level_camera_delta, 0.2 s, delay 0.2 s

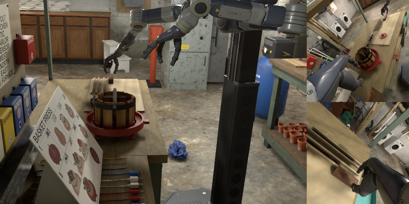R -250 553 2079, -3 100 -1, -99 -3 -16, 21, tips 15 22 124, 15 72 125, 7 43 74, -10 40 66, -21 39 59. L 65 271 1195, 1 100 0, 86 -1 -50, 66, tips 15 -31 124, 21 -81 125, 4 -145 110, -15 -129 111, -32 -113 97. Base. Camera 621, 1 34 94, 100 -4 0

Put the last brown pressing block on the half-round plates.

R501509499501499500501t500500500i500499500m500500500r500500500l500500500 L500500500500500500499t500500500i500500500m500500500l500500500 B500500500
